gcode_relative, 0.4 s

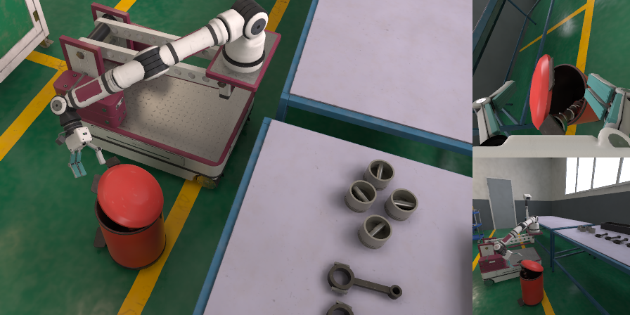R 39 -625 497, 68 -56 -48, -68 -22 -70, 116. Camera 698 -1299 1807, -13 57 -81, 94 34 9

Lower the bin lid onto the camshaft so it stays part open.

G91 G1 X-46.0 Y38.2 Z18.1 A0.1 B0.1 C-0.1 S119.2
